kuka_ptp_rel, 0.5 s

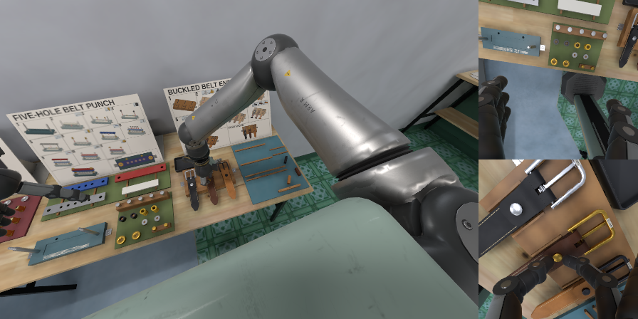R joints 102 2 -134 92 -48 8 -145, 508 -32 57, 3 -3 -100, 81 -58 4, 10, tips 0 -14 145, 23 102 129, 0 13 146, -23 103 129. L joints 153 60 -135 127 -84 29 -123, 400 339 347, 0 0 -100, 0 -100 0, 126, tips 0 76 145, 23 -74 147, 0 -74 147, -23 -74 147. Torso joints 786. Base. Head -22 54. Camera 123 -25 703, 54 -22 -81, -37 -93 0

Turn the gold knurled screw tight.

R: PTP_REL {A1 -2.53, A2 1.50, A3 3.36, A4 -1.51, A5 -3.80, A6 -1.02, A7 15.94}
R: GRIP(0.0)
R: SET_thumb({thumb_x 0.0, thumb_y 3.0, thumb_z -1.5})
R: SET_index({index_x 0.0, index_y -3.8, index_z 3.5})
R: SET_middle({middle_x 0.0, middle_y -5.5, middle_z -1.8})
R: SET_ring({ring_x 0.0, ring_y -4.8, ring_z 3.5})
L: PTP_REL {A1 -0.05, A2 -0.08, A3 0.02, A4 -0.03, A5 0.04, A6 0.02, A7 0.04}
